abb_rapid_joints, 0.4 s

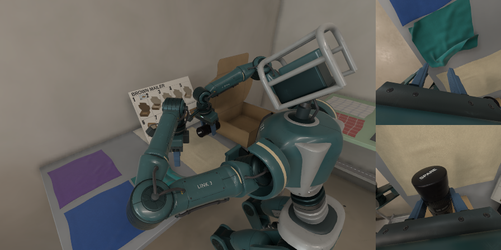R joints 126 -5 -114 84 -53 87 -15, 392 36 117, -1 -27 -96, 100 0 -1, 51. L joints 139 78 -111 129 -65 105 -78, 300 309 158, 0 0 -100, 76 -65 0, 46. Torso joints 267. Base. Camera -134 629 624, 65 -56 -52, -66 -75 -2
T_ROB_R: MoveAbsJ [126.2,-5.3,-113.6,83.8,-52.5,87.5,-14.8], vmax, fine, tool0;
T_ROB_R: g_MoveTo 51.3;
T_ROB_L: MoveAbsJ [139.0,77.5,-110.7,128.8,-64.6,104.7,-77.8], vmax, fine, tool0;
T_ROB_L: g_MoveTo 46.2;
Set_torso [267.1];
Set_base [0.0,0.0,0.0];

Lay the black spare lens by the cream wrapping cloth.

T_ROB_R: MoveAbsJ [120.6,-14.8,-117.2,74.3,-53.8,86.4,-15.0], vmax, fine, tool0;
T_ROB_R: g_MoveTo 46.6;
T_ROB_L: MoveAbsJ [139.0,83.9,-110.9,130.0,-67.4,108.2,-68.9], vmax, fine, tool0;
Set_base [0.0,-0.2,0.0];
